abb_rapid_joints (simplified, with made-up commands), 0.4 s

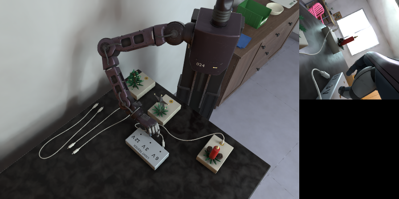R joints 34 73 -81 108 1 21 23, 379 -170 1072, 46 37 -81, 8 89 46, 16, tips 13 19 104, 13 59 105, 6 37 62, -8 34 55, -18 33 50. Torso joints 926. Base. Camera 856 -52 2071, -55 -16 -82, -28 96 0
MoveAbsJ [34.3,72.7,-80.8,107.9,1.1,21.5,22.6], v10, fine, tool0;
g_MoveTo 15.9;
Set_thumb [12.5,19.4,104.4];
Set_index [13.0,58.8,105.4];
Set_middle [5.7,37.0,61.8];
Set_ring [-8.2,34.2,55.0];
Set_little [-17.8,33.1,49.5];
Set_torso [926.2];
Set_base [0.0,0.0,0.0];

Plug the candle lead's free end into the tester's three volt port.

MoveAbsJ [40.2,70.9,-87.2,111.7,-12.8,14.0,20.0], v80, fine, tool0;
Set_thumb [12.7,18.6,104.5];
Set_index [12.9,58.6,105.4];
Set_middle [5.7,37.0,61.4];
Set_ring [-8.3,34.3,54.6];
Set_little [-17.5,33.2,49.6];
Set_base [0.1,0.1,0.0];
